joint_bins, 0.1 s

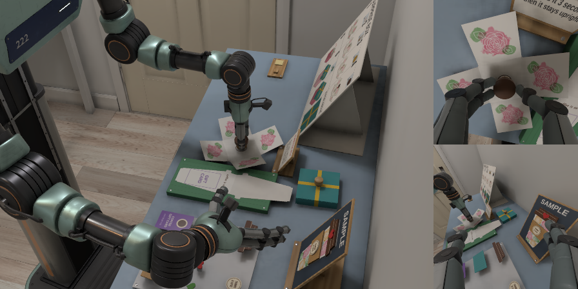R joints 30 9 62 71 -83 15, 621 -109 993, 21 88 -44, 95 -29 -13, 126, tips 0 -75 146, 12 74 147, -12 74 147. L joints 3 4 89 4 -92 113, 438 264 801, 1 0 -100, 39 -92 0, 33, tips 0 25 145, 12 -25 147, -12 -26 146. Torso joints 820. Base. Camera 873 -691 1795, -34 63 -69, 91 42 -6

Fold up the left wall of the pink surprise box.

128 128 128 128 128 128 255 128 128 128 128 128 128 128 128 128 126 132 130 132 128 128 37 128 128 128 128 128 128 128 128 128 128 128 128 128
